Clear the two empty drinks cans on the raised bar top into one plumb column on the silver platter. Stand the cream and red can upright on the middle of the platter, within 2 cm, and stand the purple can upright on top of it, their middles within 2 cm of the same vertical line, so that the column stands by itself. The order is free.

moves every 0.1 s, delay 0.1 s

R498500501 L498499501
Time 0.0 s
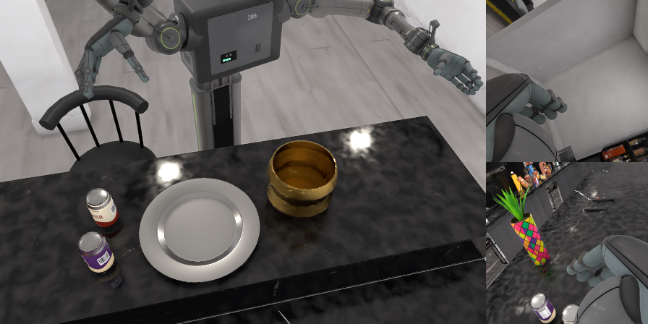C550 R420651438529566430406506467114t518487647i525624648m505625649r485625645l467623622e361605531 L671701511474492404405486527114t518513647i525376648m505376649r485375645l467377622e640717650

R498497501 L498496501
R498492501e502491500 L498491501e500493499
R498483501e502482500 L499482501e500485499
R498474501e502474500 L499473502e500476499
R498467501e503469502 L498466502e501469500
R498466501e503468502 L498465502e501468500
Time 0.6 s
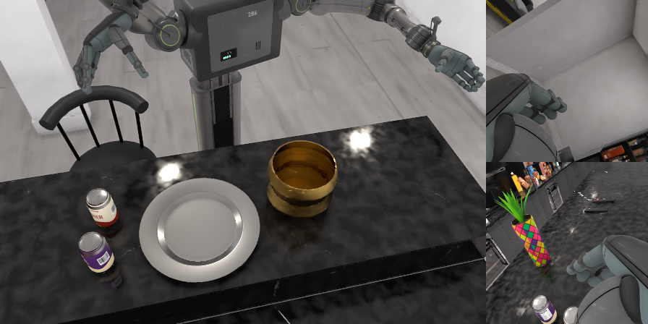C550 R420646438529566430406506467114t518487647i525624648m505625649r485625645l467623622e361602531 L671697511474492404405486527114t518513647i525376648m505376649r485375645l467377622e640712650

R498467501e503468502 L498466501e501469499
R498470501e502470500 L498469501e500472499
R498471500e502470500 L498470501e500473499
R498472500e501471500 L498471501e500473499
R498473501e501472499 L499472501e500475499
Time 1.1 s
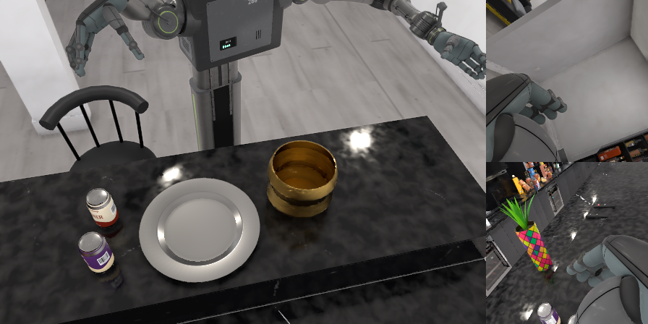C550 R420633438528566430406506467114t518487647i525624648m505625649r485625645l467623622e361589532 L671684511474492404405486527114t518513647i525376648m505376649r485375645l467377622e641700650

R498473501e501472499 L499472501e500475499
R498476501e500473497 L499475501e499478499
R498483501e500477496 L498481502e498484499
hold
hold
